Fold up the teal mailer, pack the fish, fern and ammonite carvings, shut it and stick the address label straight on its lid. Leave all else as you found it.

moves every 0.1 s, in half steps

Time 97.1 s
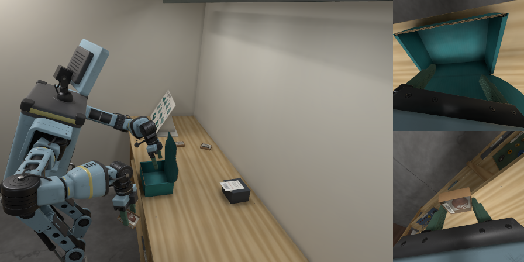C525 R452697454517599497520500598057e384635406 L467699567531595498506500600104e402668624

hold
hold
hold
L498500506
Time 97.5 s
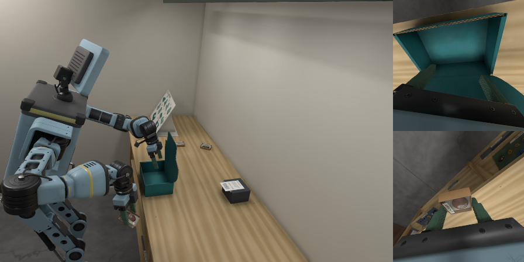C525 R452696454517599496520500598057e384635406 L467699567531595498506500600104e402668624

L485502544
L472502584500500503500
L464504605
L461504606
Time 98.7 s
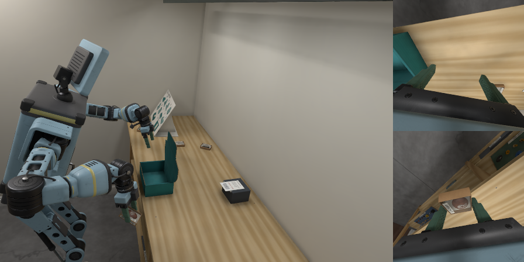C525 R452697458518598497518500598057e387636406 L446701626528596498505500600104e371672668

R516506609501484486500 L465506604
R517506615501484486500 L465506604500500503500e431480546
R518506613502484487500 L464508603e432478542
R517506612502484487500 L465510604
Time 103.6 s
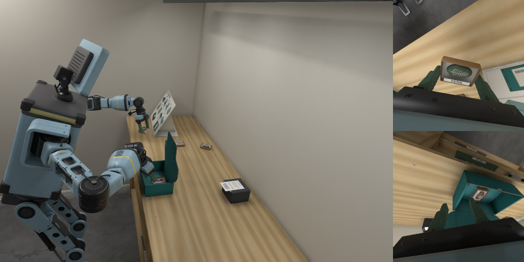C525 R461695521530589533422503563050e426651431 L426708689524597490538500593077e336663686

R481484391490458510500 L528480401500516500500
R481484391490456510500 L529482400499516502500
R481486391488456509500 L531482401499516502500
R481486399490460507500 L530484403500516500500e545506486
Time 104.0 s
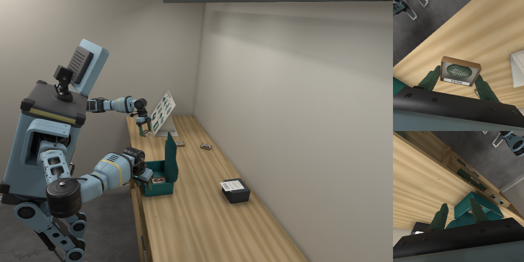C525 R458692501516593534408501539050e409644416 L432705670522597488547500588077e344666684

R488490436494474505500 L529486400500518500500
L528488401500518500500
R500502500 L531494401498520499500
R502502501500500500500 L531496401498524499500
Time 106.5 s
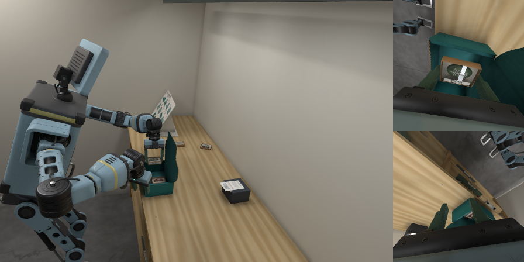C525 R456691493510594533404500528050e404642413 L459703576508597475595500532077e397668636

L498516486
L499532484
L499552492
L499568502
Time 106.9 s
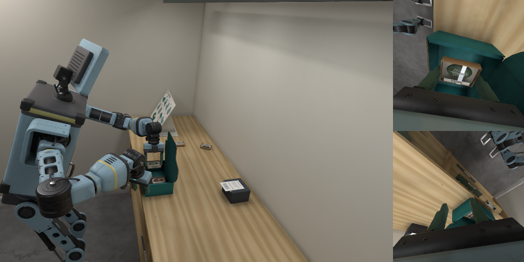C525 R456691493510594533404500528050e404642413 L459710573508597476595500532077e397672635

L496572512
L496564512
L497550508
L499534502
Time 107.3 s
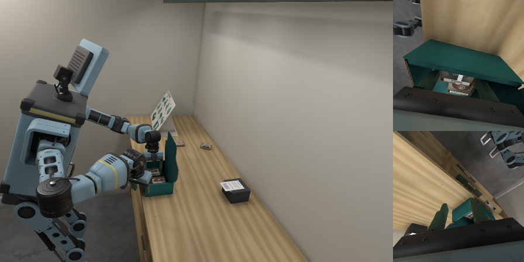C525 R456691493510594533404500528050e404642413 L458723575508597475595500532077e393678635

L500522500
L501512498500500500514
L500506500
hold
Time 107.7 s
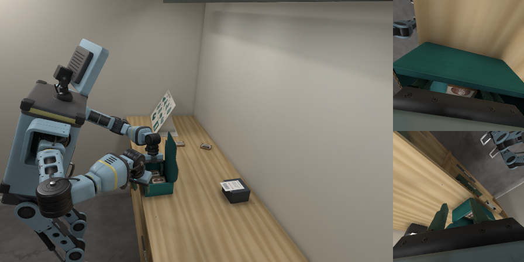C525 R456691493510594533404500528050e404642413 L459727575508597476595500532091e393679635

hold
hold
hold
L500474500
L500432500e513468512
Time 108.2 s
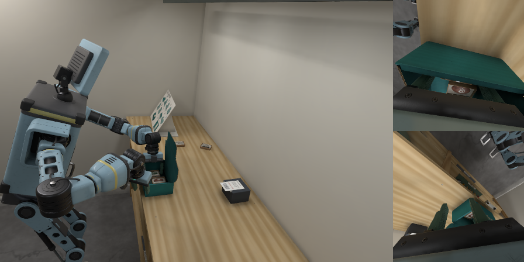C525 R456691493510594533404500528050e404642413 L458723575508597476595500532091e393679635

L498404503e517456518
L492406511e512458521
L478426526500490500513
L464448545501470498500
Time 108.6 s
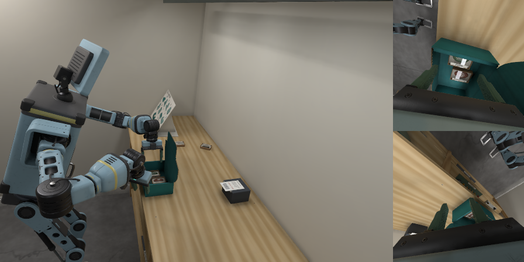C525 R456691493510594533404500528050e404642413 L455705579510597476593500538101e395671640

L451472563500456497500
L440490575500452497500
L434498583500450497500
L432498584500450497500
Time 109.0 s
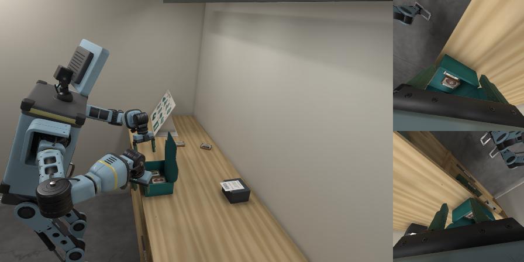C525 R456691493510594533404500528050e404642413 L444702593519596481576497565104e383674656

L432500584501450498500
L432500584501450498500
L432500584500448497500
L432500584500448497500
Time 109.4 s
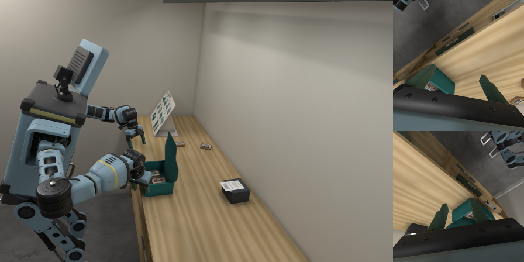C525 R456691493510594533404500528050e404642413 L428702614528595491542496590104e365676670

L430500585500450500500
L430500585501450498500
L433500587501450498500
L436500590500450497500
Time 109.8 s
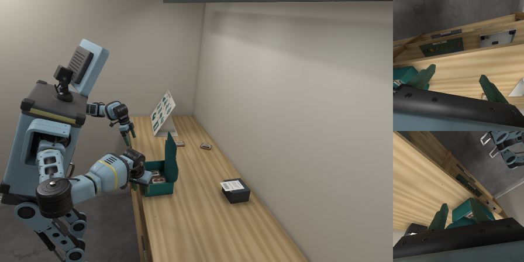C525 R456691493510594533404500528050e404642413 L413701632531595502506495600104e345673681

L442498592500448497500e401450536
L450498597501448498500
L454498603501450498500
L447500602500450497500
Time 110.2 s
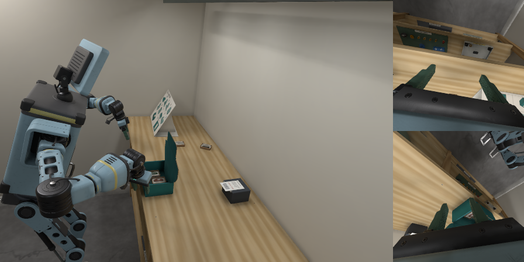C525 R456691493510594533404500528050e404642413 L402701654530594514468496595104e324661687

L438500601500450497500
L429500596500450497500
L422498592501450498500
L417498585501450498500
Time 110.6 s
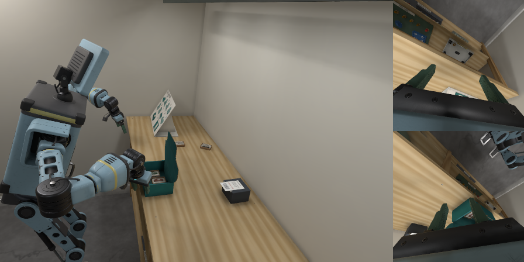C525 R456691493510594533404500528050e404642413 L386701674525594525436496577104e304638687

L413498577501450498500e431390466
L409498569501448496500e437406458
L408498564501448496500
L409498562501450498500
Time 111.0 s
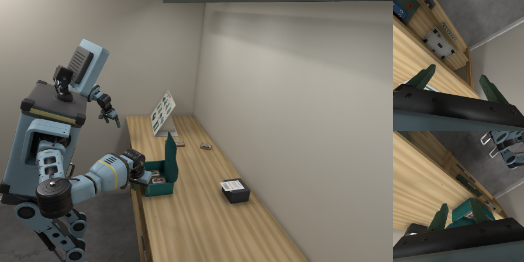C525 R456691493510594533404500528050e404642413 L367700689516593533412499547104e290617679

L414500566500450500500
L421500573500450497500
L442498562500460497500
L472498531500480500500
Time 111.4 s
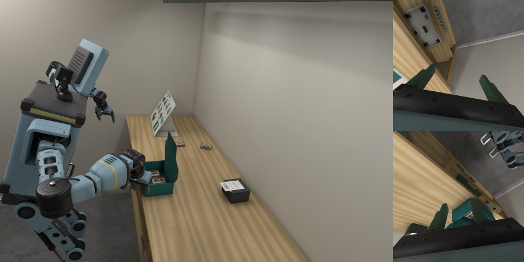C525 R456691493510594533404500528050e404642413 L352700702507593536401501517104e284609672

hold
hold
hold
hold
hold
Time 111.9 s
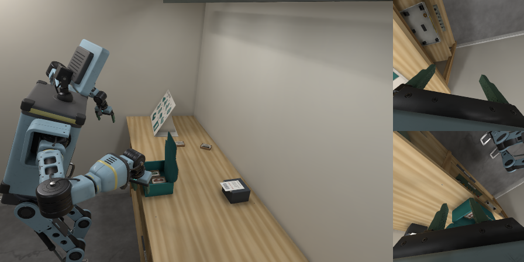C525 R456691493510594533404500528050e404642413 L352700702506593537401500517104e284609672

B500502495
B500504487
B500506476
B499508467
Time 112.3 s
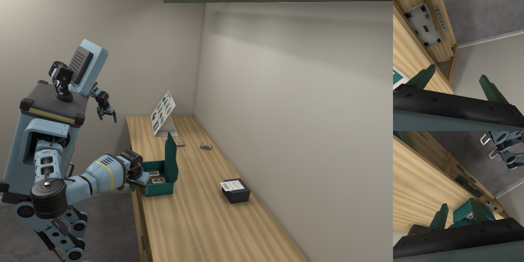C525 R454691490511594533405500532050e398642412 L358700703507593536402500520104e289609675

B499510458
B500512449
B500514441
B500516436
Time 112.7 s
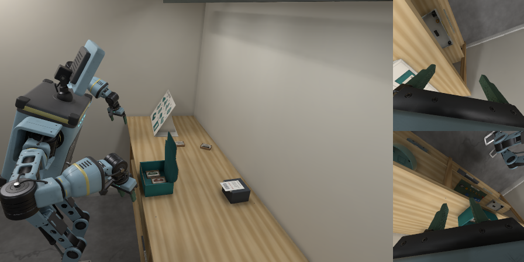C525 R443691477516594531411500546050e377642408 L379700703513593535406500534104e307609685

B500517430
B500518425
B500519422
B500520420
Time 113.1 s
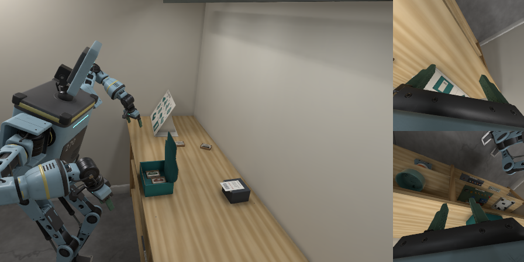C525 R424691463522594527423500564050e344642410 L411700696520593531416500554104e336609695

B500520418
B500520418
L500500500 B500519419
B500518423
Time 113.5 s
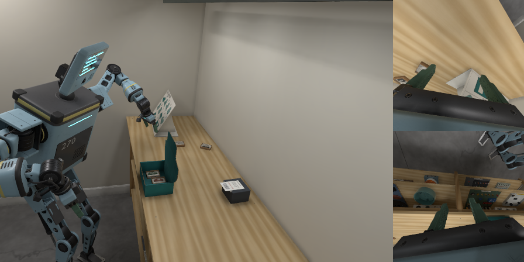C525 R399691452528594520441500581050e309642420 L443700682527593526432500573104e371609698

B500518427
B500517431
B500515437
B500513444
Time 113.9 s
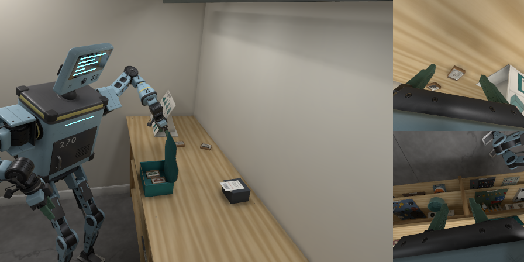C525 R377691447532594514459500591050e282642435 L468700663532593519448500586104e400609694

B500512452
B499510460
B499507470
B500505479
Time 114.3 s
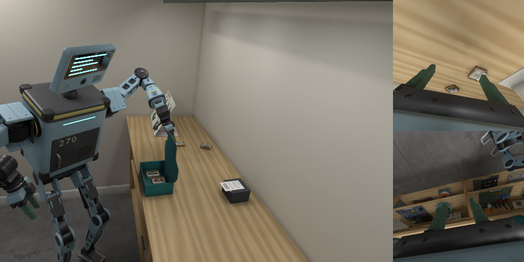C525 R364691447533594510470500595050e267642446 L479700651534593516458500591104e417609689

B500503489
hold
hold
hold
